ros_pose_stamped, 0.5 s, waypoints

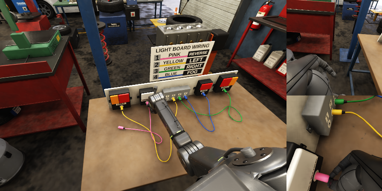R 601 -321 52, 72 31 -62, -27 -69 -67, 0, tips 11 33 104, 13 51 107, 6 37 57, -8 35 50, -18 34 46. L 421 341 170, -10 -64 -76, -96 -13 24, 26, tips 12 -12 104, 13 -66 106, 5 -36 62, -8 -34 55, -18 -33 50. Base. Head -27 45. Camera 126 -36 694, 63 -32 -70, -46 -89 0
right_pose: {position: {x: 0.6014, y: -0.3211, z: 0.0525}, orientation: {x: -0.858, y: 0.268, z: -0.333, w: 0.285}}
right_gripper: {position: 0.0000}
right_thumb: {thumb_x: 0.0105, thumb_y: 0.0327, thumb_z: 0.1037}
right_index: {index_x: 0.0130, index_y: 0.0512, index_z: 0.1067}
right_middle: {middle_x: 0.0056, middle_y: 0.0365, middle_z: 0.0566}
right_ring: {ring_x: -0.0084, ring_y: 0.0346, ring_z: 0.0501}
right_little: {little_x: -0.0185, little_y: 0.0342, little_z: 0.0455}
left_pose: {position: {x: 0.4212, y: 0.3414, z: 0.1703}, orientation: {x: 0.733, y: -0.586, z: 0.172, w: 0.298}}
left_gripper: {position: 0.0262}
left_thumb: {thumb_x: 0.0124, thumb_y: -0.0124, thumb_z: 0.1042}
left_index: {index_x: 0.0126, index_y: -0.0660, index_z: 0.1057}
left_middle: {middle_x: 0.0051, middle_y: -0.0364, middle_z: 0.0624}
left_ring: {ring_x: -0.0085, ring_y: -0.0339, ring_z: 0.0553}
left_little: {little_x: -0.0176, little_y: -0.0327, little_z: 0.0496}
base: {forward: 0.0000, left: 0.0000, turn_left: 0.000}
head: {pan: -0.472, tilt: 0.779}

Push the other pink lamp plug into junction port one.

right_pose: {position: {x: 0.5766, y: -0.3366, z: 0.0829}, orientation: {x: -0.877, y: 0.197, z: -0.311, w: 0.308}}
right_gripper: {position: 0.0266}
right_thumb: {thumb_x: 0.0121, thumb_y: 0.0126, thumb_z: 0.1042}
right_index: {index_x: 0.0124, index_y: 0.0666, index_z: 0.1053}
right_middle: {middle_x: 0.0057, middle_y: 0.0375, middle_z: 0.0602}
right_ring: {ring_x: -0.0084, ring_y: 0.0336, ring_z: 0.0543}
right_little: {little_x: -0.0182, little_y: 0.0342, little_z: 0.0456}
left_pose: {position: {x: 0.4203, y: 0.3415, z: 0.1706}, orientation: {x: 0.734, y: -0.586, z: 0.170, w: 0.298}}
left_gripper: {position: 0.0264}
left_thumb: {thumb_x: 0.0125, thumb_y: -0.0124, thumb_z: 0.1042}
left_index: {index_x: 0.0125, index_y: -0.0667, index_z: 0.1052}
left_middle: {middle_x: 0.0047, middle_y: -0.0369, middle_z: 0.0620}
left_ring: {ring_x: -0.0085, ring_y: -0.0338, ring_z: 0.0553}
left_little: {little_x: -0.0173, little_y: -0.0328, little_z: 0.0497}
base: {forward: -0.0003, left: 0.0001, turn_left: 0.000}
